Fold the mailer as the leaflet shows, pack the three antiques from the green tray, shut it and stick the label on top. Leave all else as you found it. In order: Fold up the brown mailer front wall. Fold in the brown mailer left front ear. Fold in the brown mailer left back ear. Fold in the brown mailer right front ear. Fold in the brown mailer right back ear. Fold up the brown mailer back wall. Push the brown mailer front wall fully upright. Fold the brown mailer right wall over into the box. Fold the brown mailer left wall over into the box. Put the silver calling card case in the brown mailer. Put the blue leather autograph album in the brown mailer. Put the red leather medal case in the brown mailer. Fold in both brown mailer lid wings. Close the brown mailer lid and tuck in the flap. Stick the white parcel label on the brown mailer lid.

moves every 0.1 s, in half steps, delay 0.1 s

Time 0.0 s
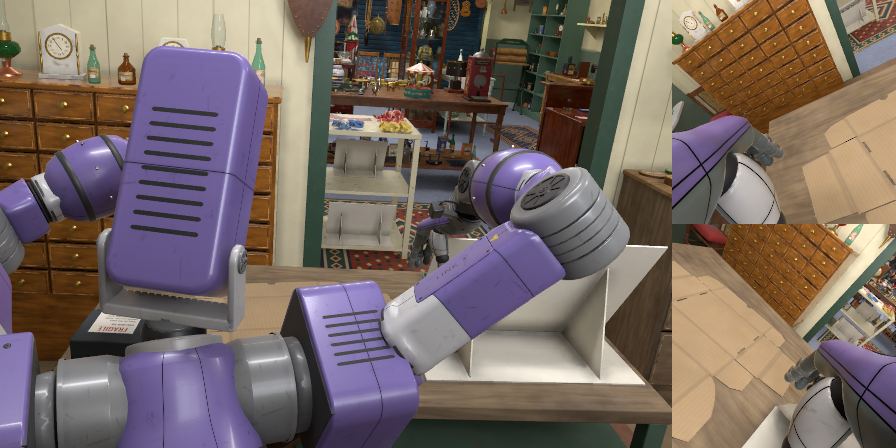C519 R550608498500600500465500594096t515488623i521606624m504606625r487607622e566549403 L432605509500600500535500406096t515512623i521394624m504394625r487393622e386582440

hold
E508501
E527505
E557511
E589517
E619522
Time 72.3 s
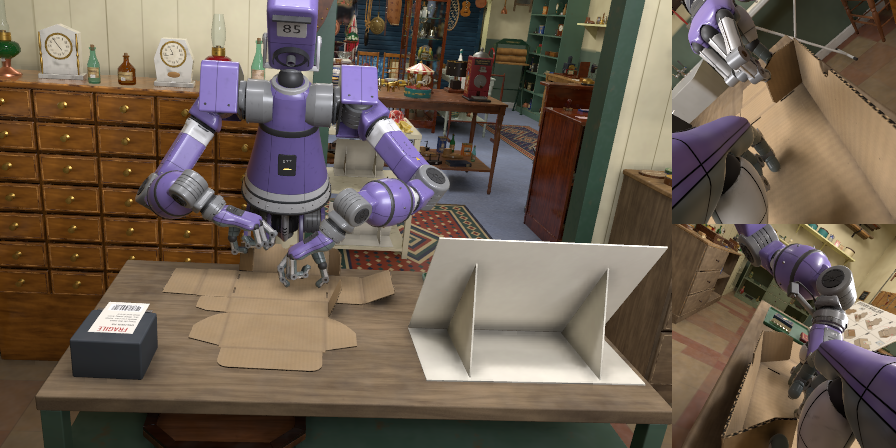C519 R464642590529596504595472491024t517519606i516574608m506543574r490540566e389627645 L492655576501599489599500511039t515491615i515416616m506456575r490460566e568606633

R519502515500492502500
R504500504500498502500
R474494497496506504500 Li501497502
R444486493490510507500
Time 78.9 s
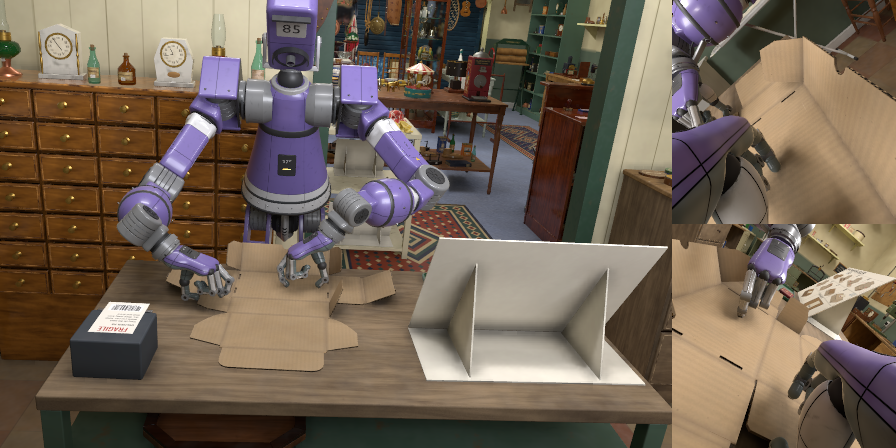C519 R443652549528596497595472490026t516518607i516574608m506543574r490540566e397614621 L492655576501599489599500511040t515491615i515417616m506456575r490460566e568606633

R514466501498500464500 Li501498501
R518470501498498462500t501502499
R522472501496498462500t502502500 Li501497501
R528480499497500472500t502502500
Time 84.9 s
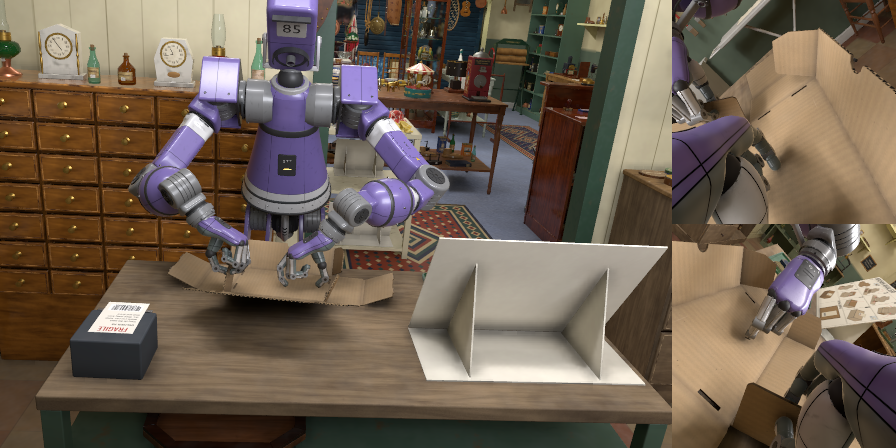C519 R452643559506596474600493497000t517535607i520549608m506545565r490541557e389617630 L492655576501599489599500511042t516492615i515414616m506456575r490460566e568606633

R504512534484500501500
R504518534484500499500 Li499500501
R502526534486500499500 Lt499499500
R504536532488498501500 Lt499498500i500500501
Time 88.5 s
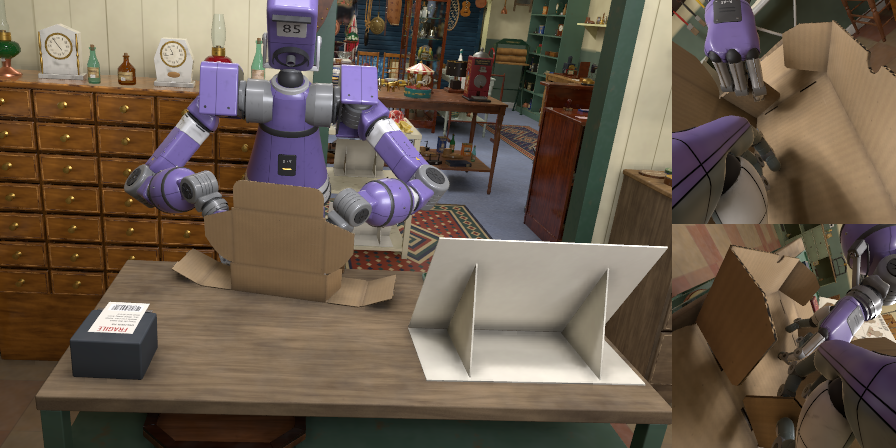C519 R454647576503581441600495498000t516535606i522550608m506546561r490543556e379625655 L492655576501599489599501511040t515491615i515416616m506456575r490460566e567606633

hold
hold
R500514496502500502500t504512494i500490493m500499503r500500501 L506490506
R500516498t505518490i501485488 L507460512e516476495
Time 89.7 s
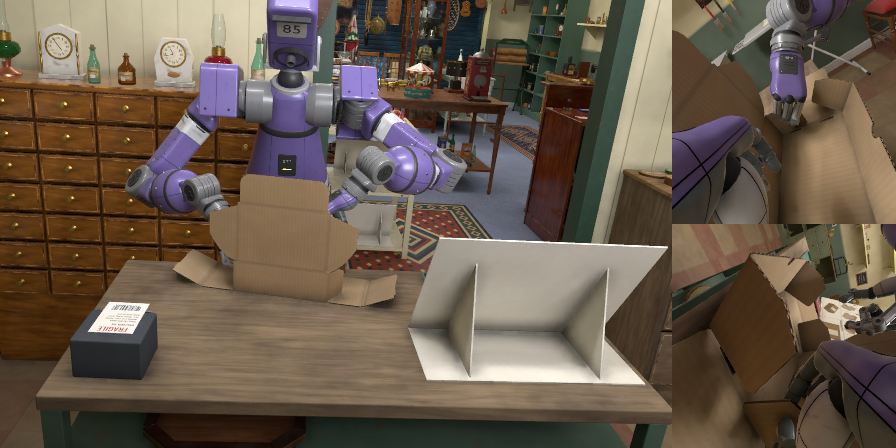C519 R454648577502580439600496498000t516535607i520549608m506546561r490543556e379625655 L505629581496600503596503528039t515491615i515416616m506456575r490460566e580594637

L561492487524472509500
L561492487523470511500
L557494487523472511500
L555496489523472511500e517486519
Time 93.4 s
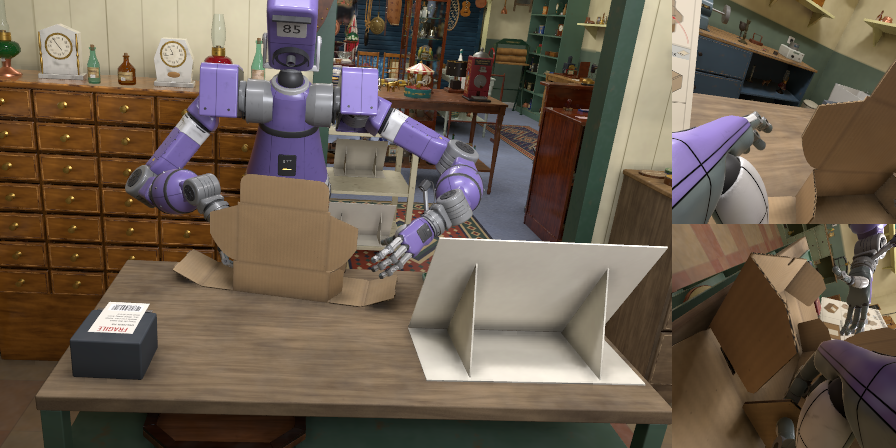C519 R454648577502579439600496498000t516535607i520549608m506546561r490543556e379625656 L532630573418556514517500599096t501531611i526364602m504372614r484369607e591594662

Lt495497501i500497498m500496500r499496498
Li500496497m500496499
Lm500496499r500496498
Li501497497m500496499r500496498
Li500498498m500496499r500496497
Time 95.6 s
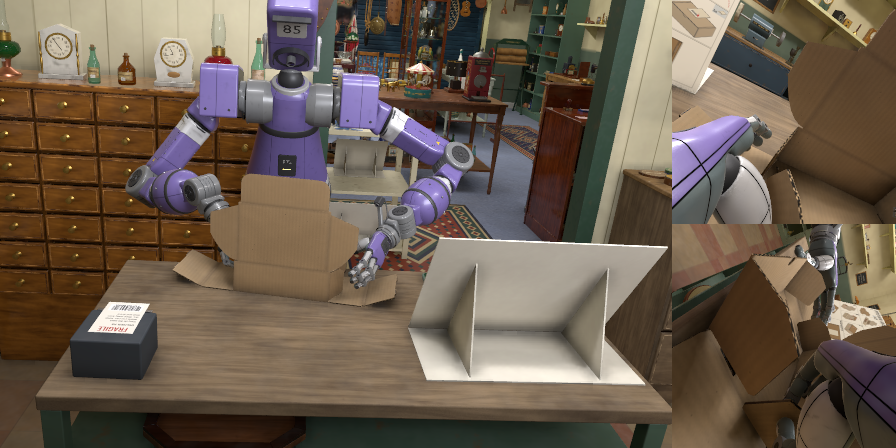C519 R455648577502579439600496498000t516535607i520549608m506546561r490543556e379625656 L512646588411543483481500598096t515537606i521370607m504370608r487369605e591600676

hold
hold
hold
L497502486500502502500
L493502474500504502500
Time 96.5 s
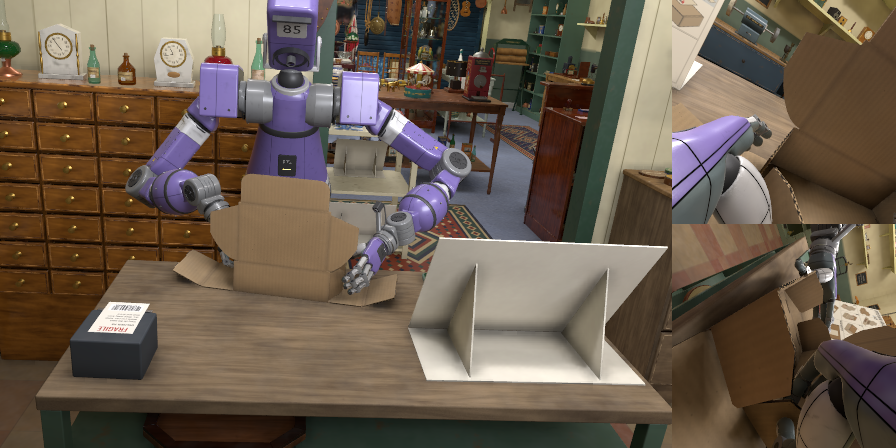C519 R455648577502579439600496498000t516535607i520549608m506546561r490543556e379625655 L510646582410541487486500599096t516537606i521370607m504370608r487369605e588603669

L491500476500508500500
L491500476500508500500
L495502486500506500500
L496502494t500499500
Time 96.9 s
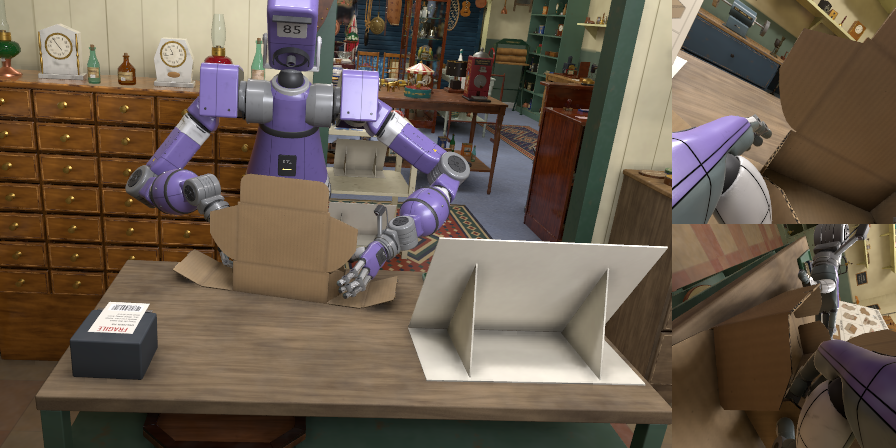C519 R454648577502579439600496498000t516535607i520549608m506546561r490543556e379625655 L509646577409540493493500600096t514537606i521370607m504370608r487369605e587604665

hold
hold
L504502496500500498500
L510502495500504498500
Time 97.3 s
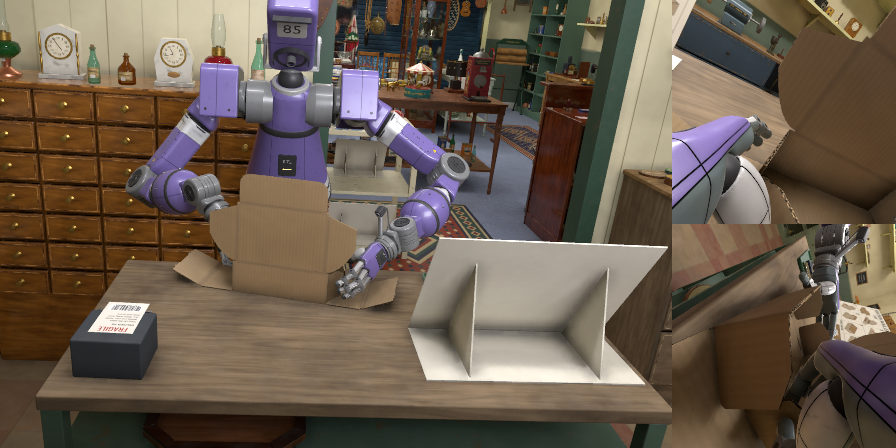C519 R454648577502579439600496498000t516535607i520549608m506546561r490543556e379625655 L509646577409541495494500600096t515537605i521370607m504370608r487369605e587604664

L511502489500508500500
L505500484500512500500
L499500486500514500500t501499501
L495500490500516500500
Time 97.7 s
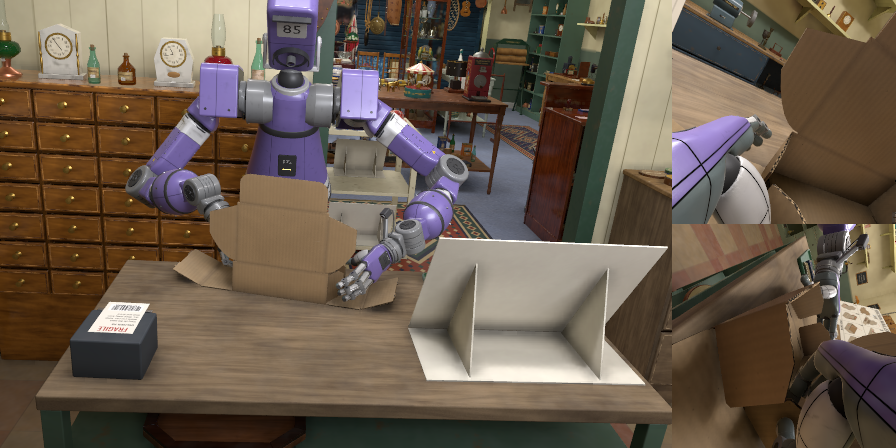C519 R454648577502579439600496498000t516535607i520549608m506546561r490543556e379625655 L510646575409541502502500600096t515536606i521370607m504370608r487369605e585606662

L492500492500518500500
L490500493500516500500
L494502498500510500500
hold
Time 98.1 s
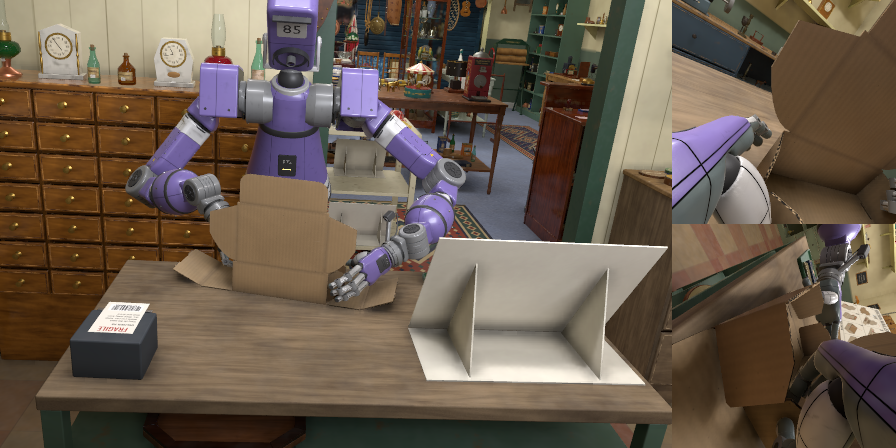C519 R454648577502579439600496498000t516535607i520549608m506546561r490543556e379625655 L508646575410541512514500599096t515536606i521370607m504370608r487369605e583607658

hold
hold
L496500498500506500500
L490500495500514500500
L488500497500518500500
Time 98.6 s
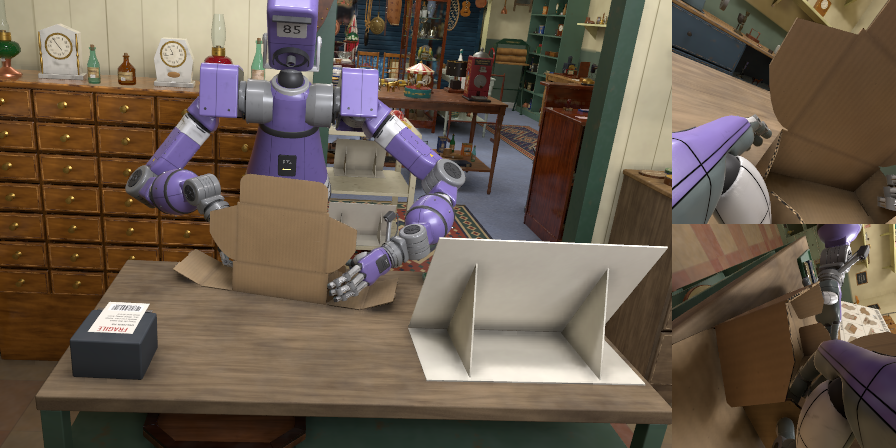C519 R454648577502579439600496498000t516535607i520549608m506546561r490543556e379625655 L508646575410541515517500599096t515536606i521370607m504370608r487369605e582608656

L490500501500518500500
L494500502t500499501
L496502500500504500500
hold
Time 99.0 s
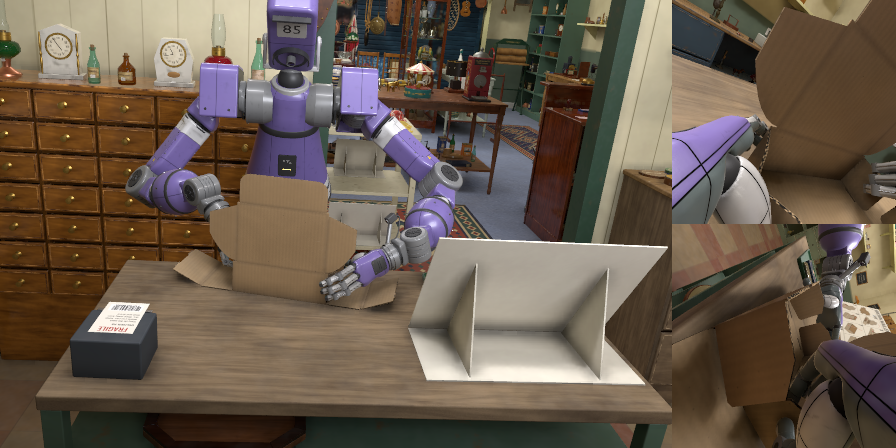C519 R454648577502579439600496498000t516535607i520549608m506546561r490543556e379625655 L506646575412541524527500596096t515536606i521370607m504370608r487369605e580609653

hold
Li500503503m500503502r500504503
L500500498t500497502i500502501m500501500r500507505
Lt500495504i500503502m500501501
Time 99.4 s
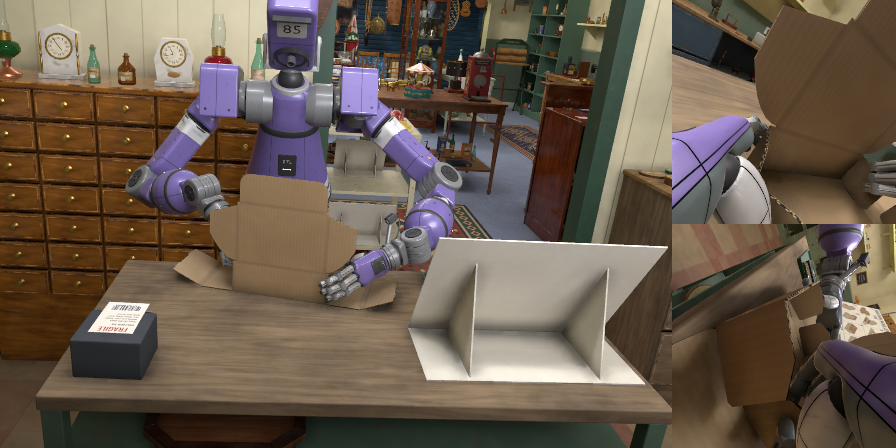C519 R454648577502579439600496498000t516535607i520549608m506546561r490543556e379625655 L506646575412541525527500596096t515536606i521371608m504372609r487372607e580609653

Li500503501m500501500r500504503
hold
hold
hold
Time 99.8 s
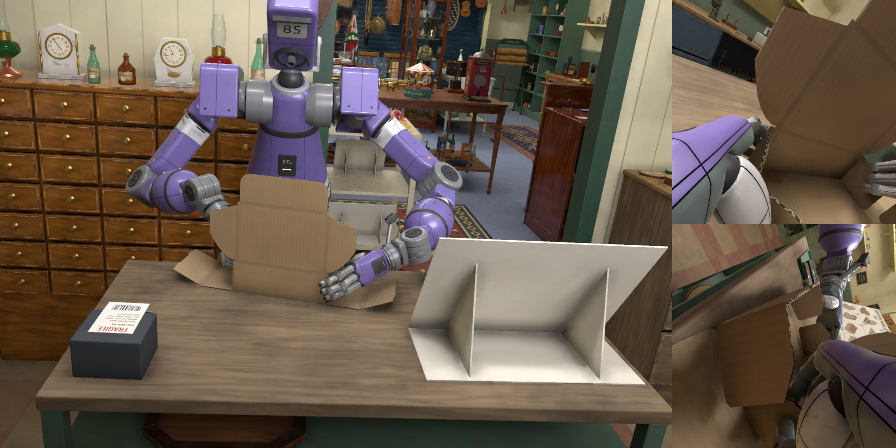C519 R454648577502579439600496498000t516535607i520549608m506546561r490543556e379625655 L507646575412541525527500596096t515534608i521374609m504373609r487376610e580609653

hold
R498512498
R500506496500500500500
R500506496500500500500t503520487i503486489
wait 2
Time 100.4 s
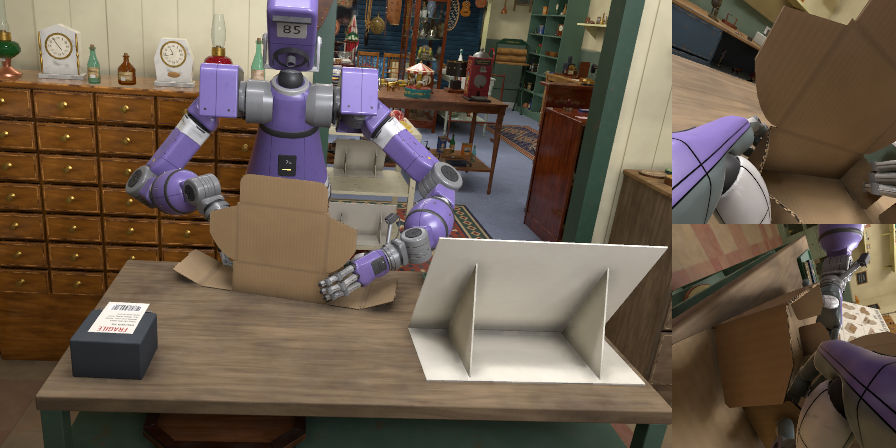C519 R454648577502579439600496498000t516535607i519549609m506546561r490543556e379625655 L506646575412541525527500596096t515534608i521374609m504373609r487376610e580609653

Rt502511494i502492495m500500501
Rt501500500i500499500
Rt500499500i500501500
Rt500498500i500502501
R498506498t500498500i500502501 Li500501501
Rt500497500i500503501
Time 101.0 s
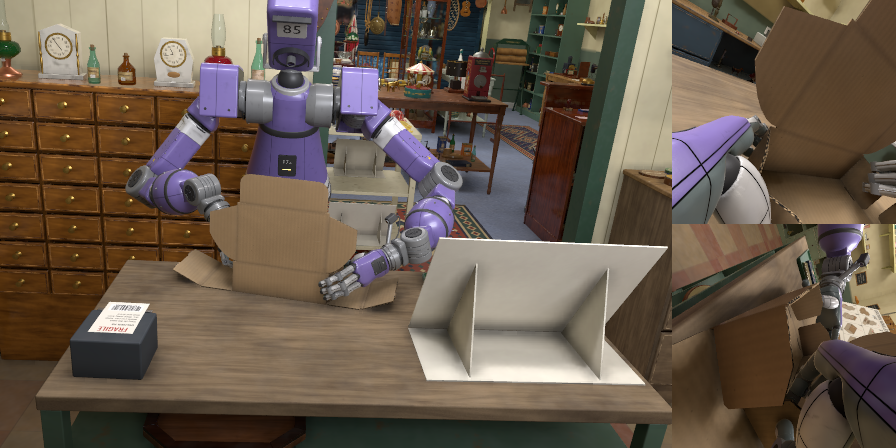C519 R455648577502579439600496498000t516533607i519551609m506546561r490543556e379625655 L506646575412541525527500596096t515534608i521374609m504373609r487376610e580609653

Rt501492499i499512499m500499505r500498504 Lt500498501
Rt501489500i498516498m500496508r500497506 Lm500500501r500501501
Rt500485500i498519498m500499508r500498508 Li500502502
Rt499489500i498512499m500499510 Lt500497502i500501501
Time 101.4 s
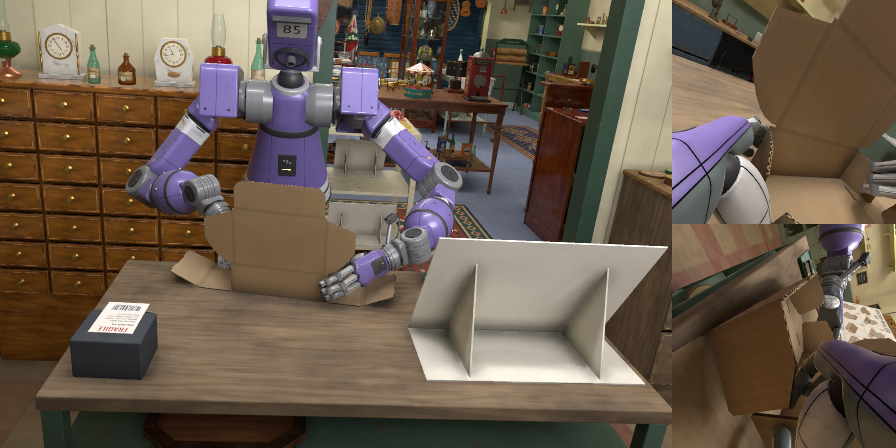C519 R454649576502580440600496498018t516522607i518566608m506543568r490540561e379625655 L506646575412541525527500596096t515532609i521374610m504372610r487377611e580609653

Rt499494500m500501506r500500504 Lt500497503m500501501
Rt500499500 Lt500496503i500501501r500496497
Rr500500502 Lt500496503i500502501m500502501
Lt500495503i500504502m500503501
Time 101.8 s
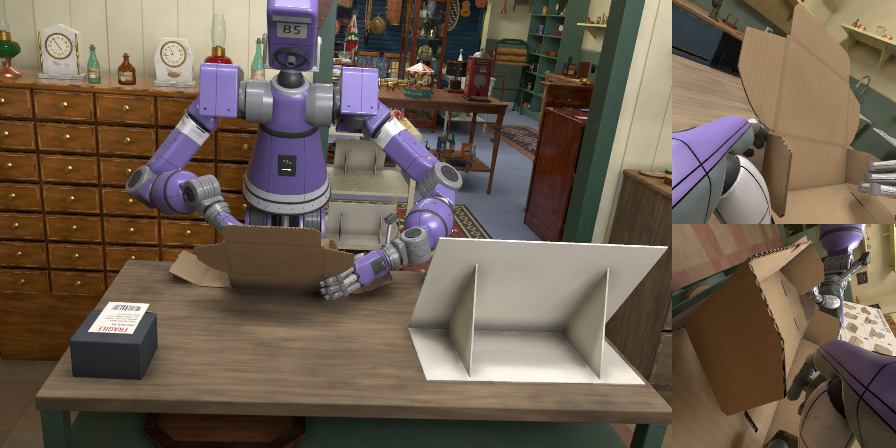C519 R454649576502580440600496498027t516516607i517572608m506544574r490540565e380625655 L506646575412541525527500596096t515529612i520376611m504374611r487374609e580609653

Lt500495503i501504502m500503501
Lt500497502i501502502
Lt500500501i501500501m500500501
Lt500502500
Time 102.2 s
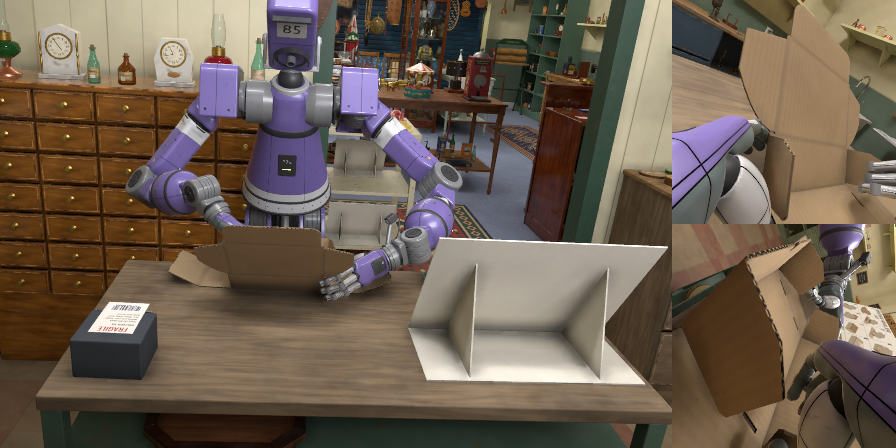C519 R454649576502580440600496498027t516516607i517572608m506544574r490540566e380625655 L506646575412541524527500596096t515524615i521379613m504376612r487373608e580609653

Lt500503498i500499499
Lt500504498i500498499m500499500
Lt500503498
R500500502 Lt500503498i501498499
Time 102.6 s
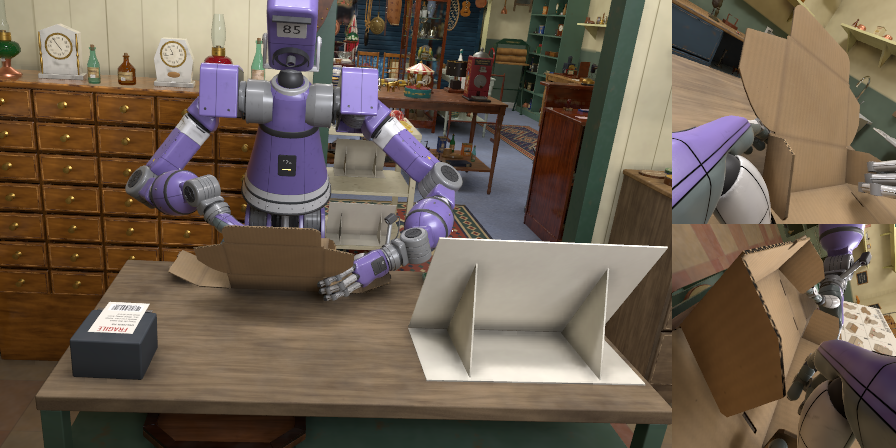C519 R454649576502580440600496498027t516516607i517572608m506544574r490540566e380625655 L506646575412541524527500596096t515528613i520377612m504375613r487373608e580609653

hold
Lt500502498i501499499
R500500500 Li500499499m500499499
Lt500501499
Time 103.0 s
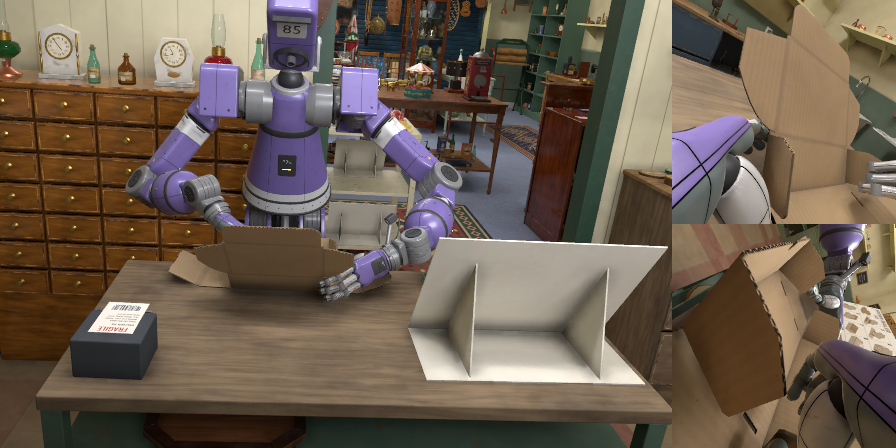C519 R454649577502580440600496498027t516516607i517572608m506544574r490540566e379625655 L506646575412541525527500596096t515531611i521376611m504375612r487373608e580609653

hold
R498498500
R490496497504500500500 Lt500499501
R482492493510500499500
R483488489520500497500t500501499 Li500500501m500501501
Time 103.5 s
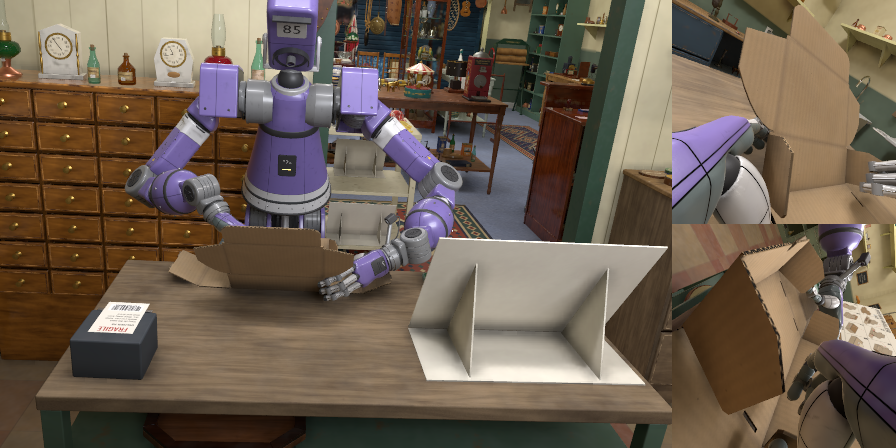C519 R453648576502581441600496498027t516516607i517572608m506544574r490540566e378624654 L506646575412541524527500596096t515531611i521375611m504374612r487373608e580609653

R487488487530500498500t500502499
R491490486536500498500t500503499 Li501500500
R493490486538500498500t500504500 Lt500501500
R491490486538500498500 Lt500501499m500499499
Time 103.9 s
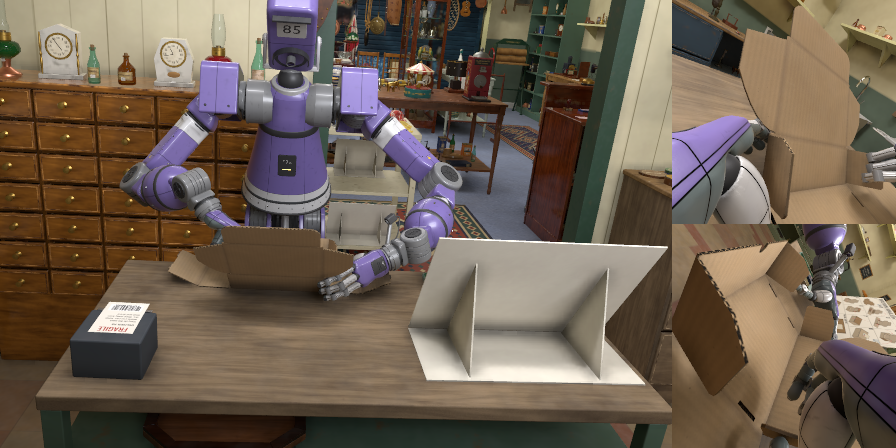C519 R450647574504592461600495497024t516519606i517572608m506544574r490540566e379620644 L506646575412541524527500596096t515530612i521376612m504375612r487373608e580609653

R491490488536500498500
R491490488536500496500 Lt500501499
R491492486536500496500
R491492486536500498500
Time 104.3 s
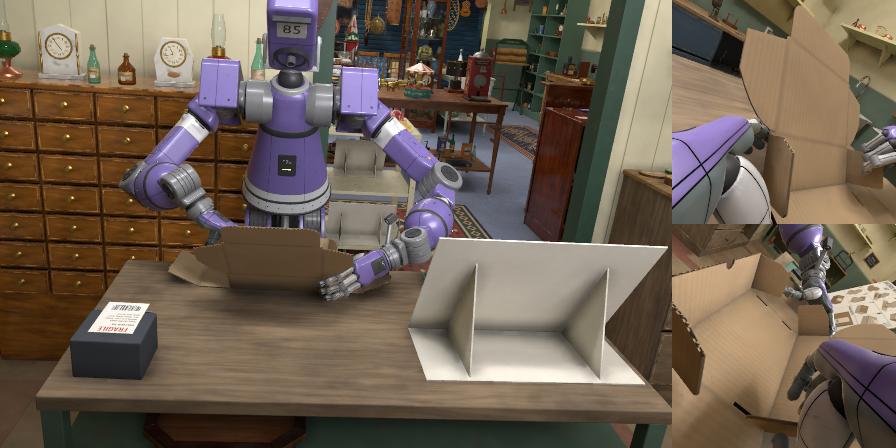C519 R448645572506599487600493496022t516521607i517572608m506544574r490540566e383617634 L506646575412541524527500596096t515531611i521375611m504374612r487373608e580609653

R491492488534500498500
R494494492522500499500
hold
hold
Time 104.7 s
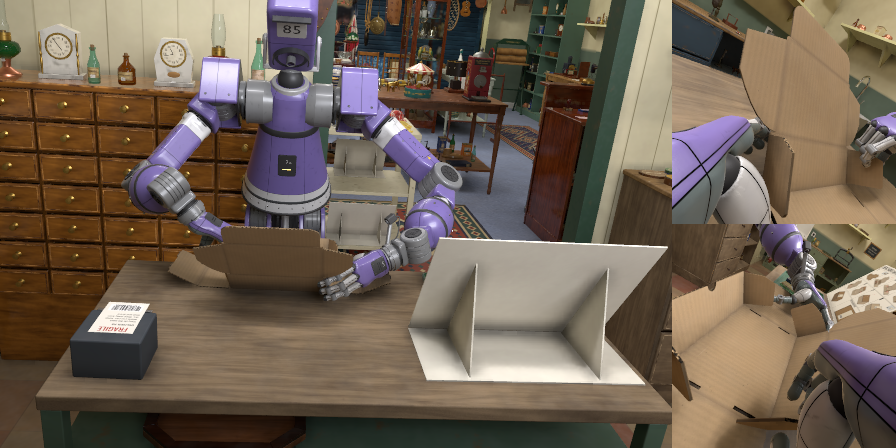C519 R447643571507599507600493494022t516521607i517572608m506544574r490540566e386614628 L506646575412541525527500596096t515532611i521375611m504374611r487373608e580609653

hold
R502502500t501503500i501495500 Li500499500
R504502498
R504500498t501503500i501495500
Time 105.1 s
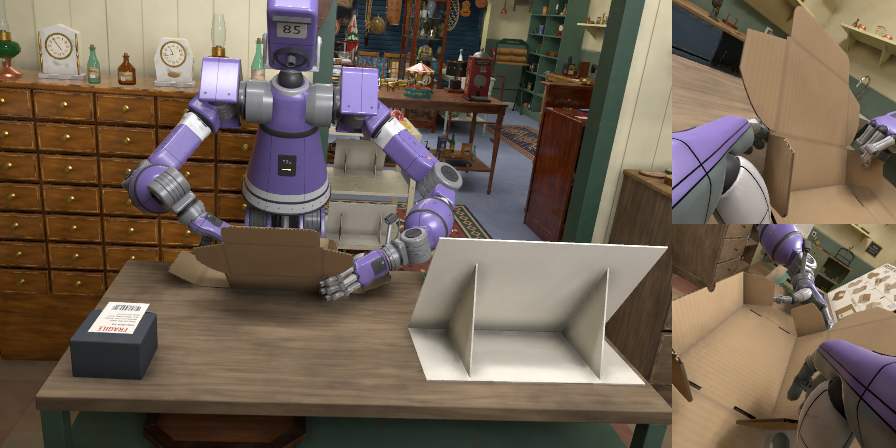C519 R447644571507600507600493494019t516522607i517570608m506544574r490540566e386614628 L506646575412541524527500596096t515532611i521375611m504374611r487373608e580609653

R504498500t500503500i500495500
R504500500t500503500i500495500
R504500500t500503500i500495500
R504500500t501503500i501495500
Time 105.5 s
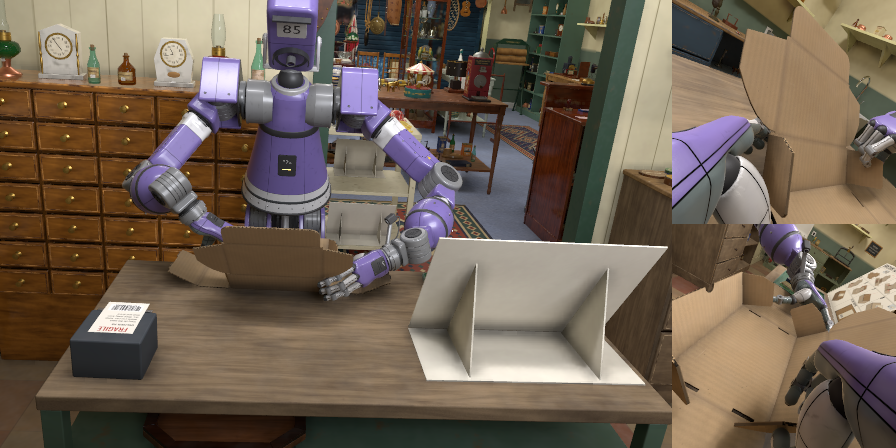C519 R448644571507600507600493494013t517526607i518564608m506544574r490540566e387614628 L506646575412541524527500596096t515532611i521374611m504374611r487373608e580609653

R504500500t501503500i501495500
R504500500t501504500i501495500
R504500500t500504500i500495500
R504500500t500504500i500495500
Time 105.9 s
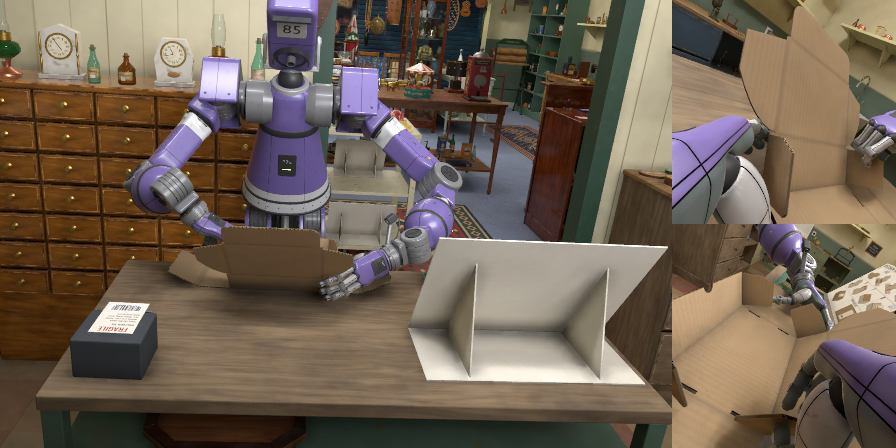C519 R449643571507600507600493494006t518530607i519558608m506544574r490540566e387615628 L506646575412541524527500596096t515532611i521374611m504374611r487373608e580609653

R504500500t499499500i500495500
R504500500i501495500
R504500498t500502499i500498499
Rt501510496i501494496m500500498r500500498
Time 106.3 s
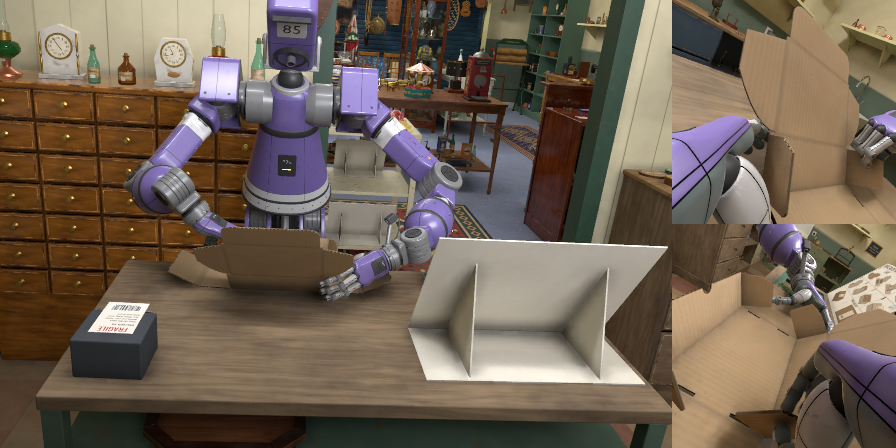C519 R450643571507600507600493495003t517530607i519553608m506544574r490540566e388615628 L506646575412541524527500596096t515532611i521374611m504374611r487373608e580609653

Rt502516493i502489492m500500497r500500497
Rt502518491i503487491
Rm500500497r500500497 Lt500501499
Rt502517491i503488493r500500497 Li500500499
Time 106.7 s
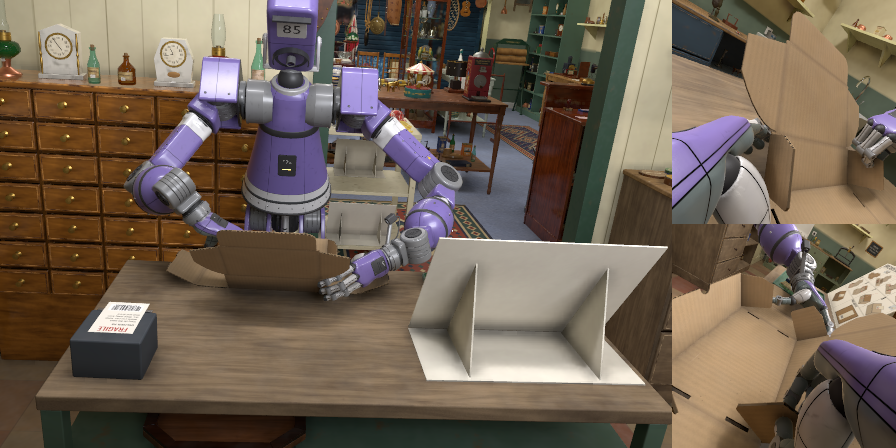C519 R450643571507600507600493495000t518535606i520549605m506545573r490540563e388615627 L506646575412541524527500596096t515532611i521374611m504374611r487373608e580609653

Ri503488492m500500497
R500502502m500500497r500500497
R500502502492502500500t502517490m500500497 Li501500500
R500504504482502501500
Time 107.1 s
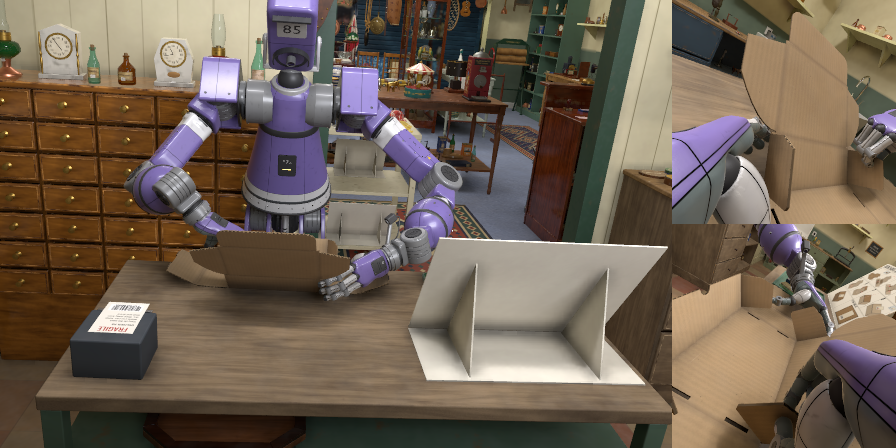C519 R450643571507600506600493495000t518535606i520549606m506546570r490541560e387615628 L506646575412541524527500596096t515533610i521374610m504374611r487373608e580609653

R500504506478500501500m500500497r500501497
R500504506478500501500
R498506504478500501500
R498508504478500501500i503487491m500500497r500501499
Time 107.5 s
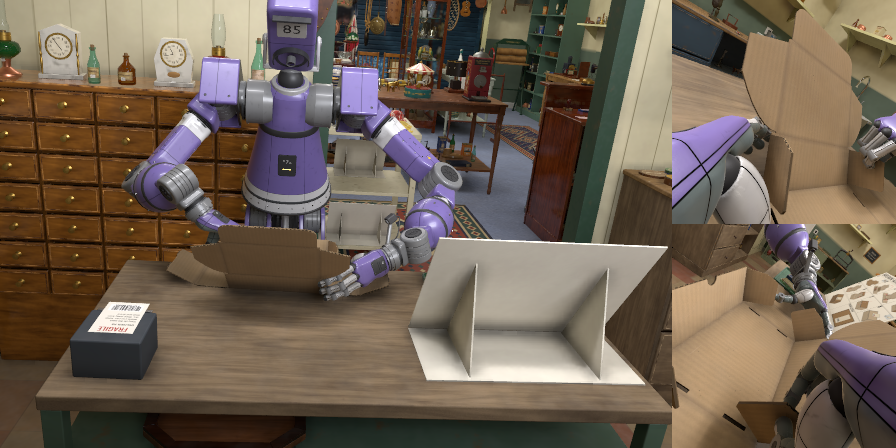C519 R450643571507599490600493495000t518535606i520549606m506546567r490541557e384617633 L506646575412541524527500596096t515533610i521374610m504374611r487373608e580609653

R500508502478500501500
R500510502478500501500
R500512502478500501500m500499498r500501499 L508498496
R498514504478500503500 L518494495i500500501
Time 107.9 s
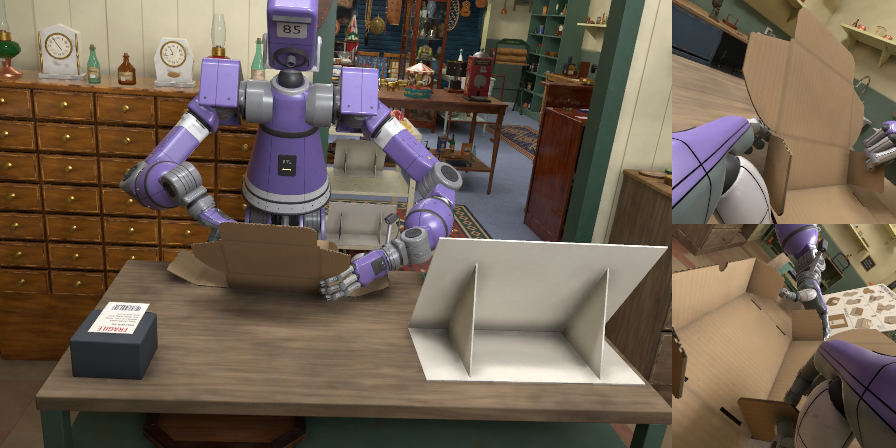C519 R450643571506596474600492496000t518535606i520549606m506546565r490542556e381618639 L506646575412541524527500596096t515533610i521374610m504374611r487373608e580609653

R498516504478500503500 L524492493
R500516502478500501500 L524492491
R500518502478500501500 L522494493
R498522502478500501500 L520494493i500500499
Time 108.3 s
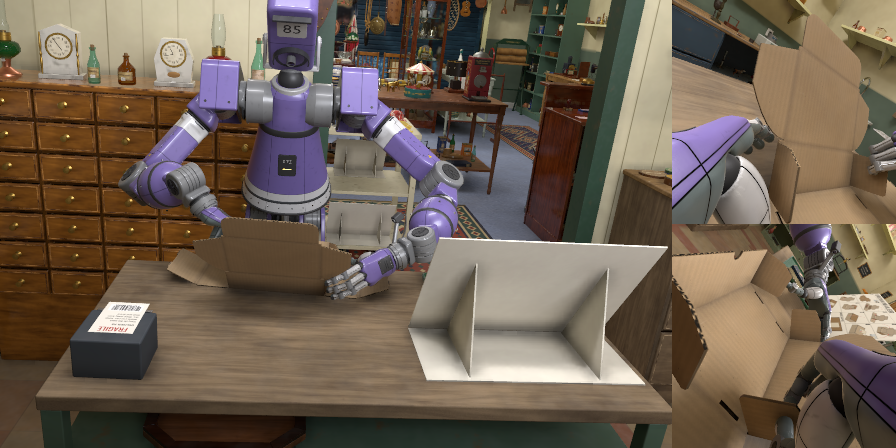C519 R450643572506591459600493498000t517536606i520550606m506545563r490543555e378620645 L511645574412541524527500596096t515533610i521374611m504374611r487373608e581607653

R498524502478500503500 L522494493
R498526500480500503500e500516536 L522494491
R498528498480500503500 L514496493
R498530498480500501500
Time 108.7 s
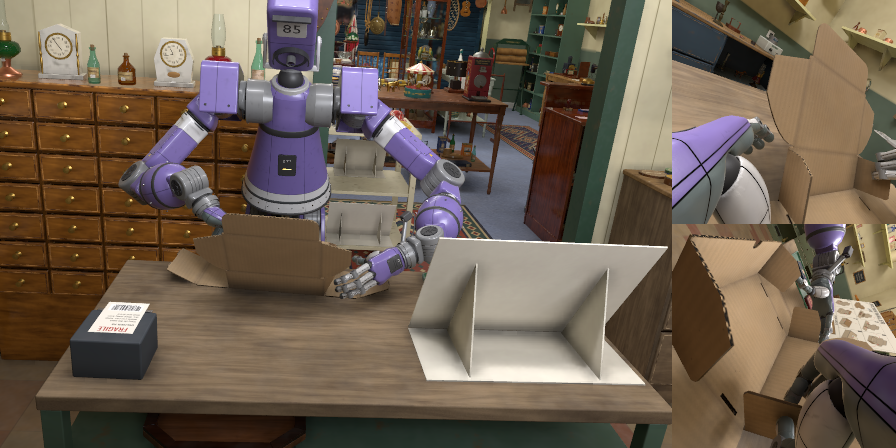C519 R450644572505583444600493498000t517536605i520550606m506545562r490543555e377622651 L516643573412541524527501596096t515533610i521374610m504374611r487373608e582606653

R498530496488500501500
hold
hold
hold
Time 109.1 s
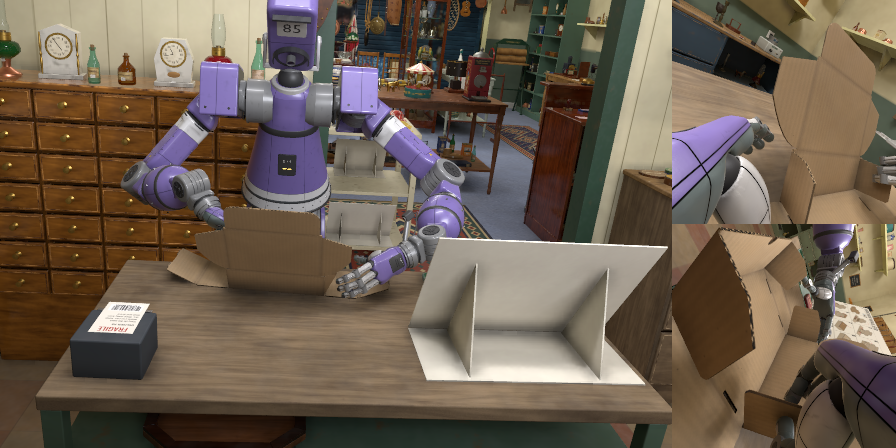C519 R450644572504578438600493499000t517535605i520550606m506546562r490543555e377622654 L516643573412541524527501596096t515533610i521374610m504374611r487373608e582606653

hold
hold
L500502494
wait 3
R498518494
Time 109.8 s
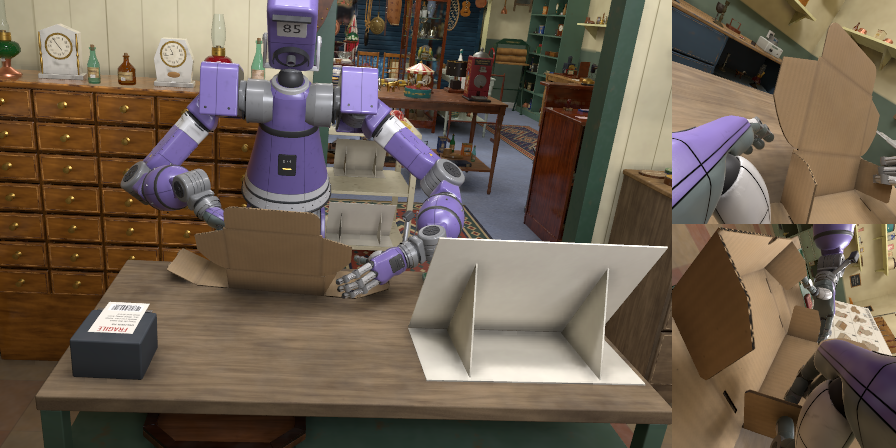C519 R450644572504578438600493499000t517535605i520550606m506546562r490543555e377622653 L516643573412541524527501596096t515533610i521374610m504374611r487373608e581606653

R500512496
R500510494
hold
hold
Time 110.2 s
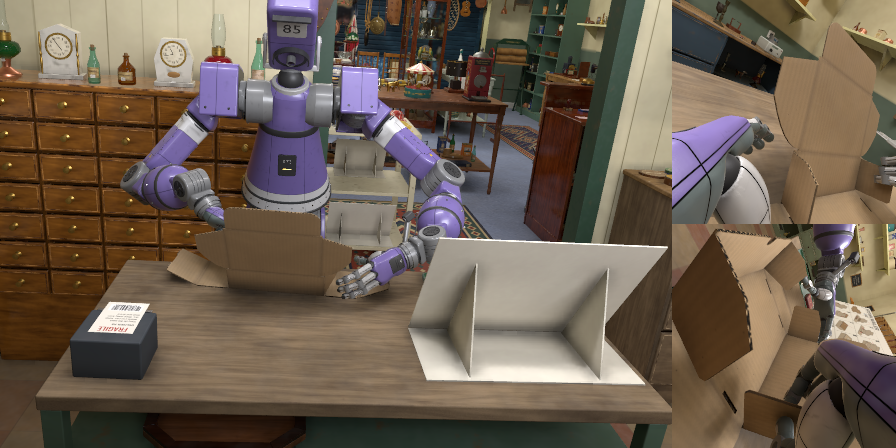C519 R450644572504579438600494499000t517536606i520550606m506545562r490543555e377622653 L516643572412541524527501596096t515533610i521374610m504374611r487373608e582606653

L500502498
Rt502515492i502488492
R500514504t502513494i502490494
R499516510t502511495i502492495
R499520514t501510495i501493496
R499522516t502509496i501493496
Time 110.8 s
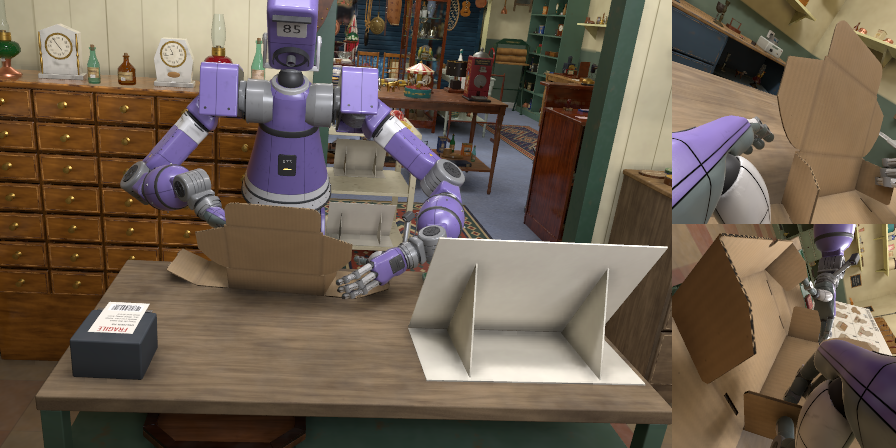C519 R450644574504578438600494499000t517536605i520550606m506545562r490543555e376622655 L516643572412541524527501596096t515533610i521374610m504374611r487373608e581607653

R499524516i501494496
R499524514t502507497
R501524512i499495496m500500501
R501524510t502507498
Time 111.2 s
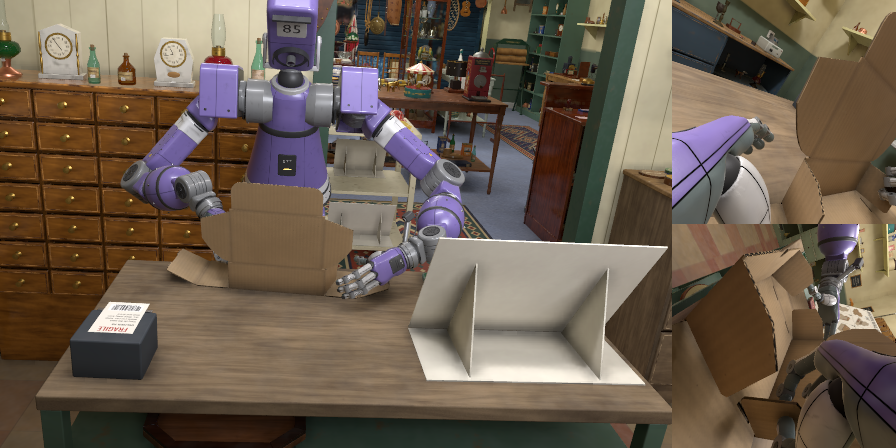C519 R450647577504578438600494499000t516536605i524550607m506545561r490543555e375623659 L516643572412541524527500596096t515533610i521374610m504374611r487373608e581607653

R502520506
Ri500495497
hold
Rt504507497
